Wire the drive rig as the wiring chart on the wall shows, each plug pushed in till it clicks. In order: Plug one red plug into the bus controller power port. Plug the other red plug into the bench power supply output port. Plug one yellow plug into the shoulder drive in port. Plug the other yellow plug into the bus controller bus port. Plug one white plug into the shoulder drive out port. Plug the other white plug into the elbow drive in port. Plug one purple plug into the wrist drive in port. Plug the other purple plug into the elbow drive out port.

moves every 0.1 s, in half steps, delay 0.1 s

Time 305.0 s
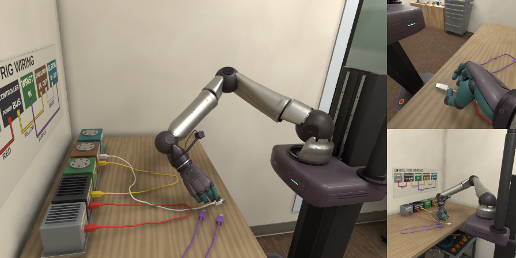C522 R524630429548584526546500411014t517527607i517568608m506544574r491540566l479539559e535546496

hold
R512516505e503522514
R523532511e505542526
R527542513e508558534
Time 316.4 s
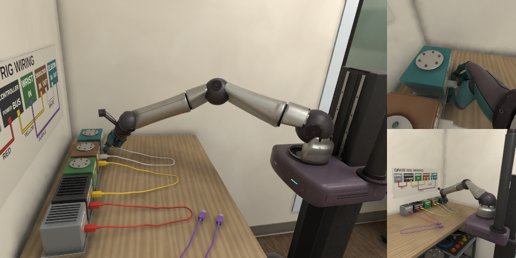C522 R411631504446584492493505600009t513530607i518564609m507544564r490541558l479538554e525555484

R540442498500506500500i499503499m500499507r500499506l500501504
R559444477500516500500t503501499i500499499m500500505r500499504
R577454450500530500500m500500504r500499503l500501503
R596468421502544498500i500499500r500500502l500500502
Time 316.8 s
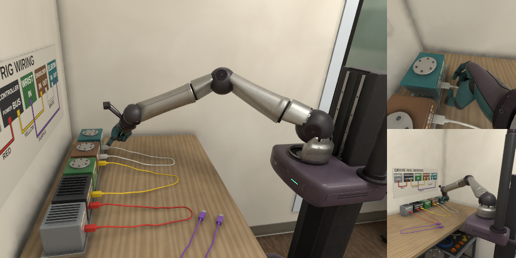C522 R418623503446584495498505600015t516526606i517568608m507543572r490540563l479539558e529545486

R609482400502556498500r500500502
R614490386502564498500
R618496381502568498500
R618498379502570498500
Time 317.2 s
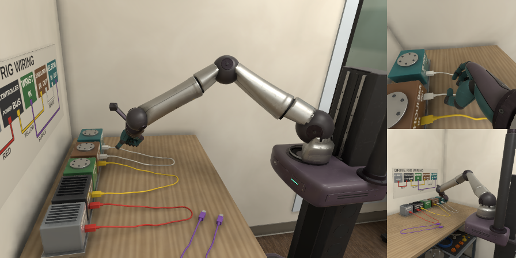C522 R435620488447584512529505596014t517527606i517568608m507543574r490540565l478539559e530534479

R618498377502570498500e478500433
R618500377502570498500e476510435
R618500377502568498500e477514437
R616500378502568496500e479518441
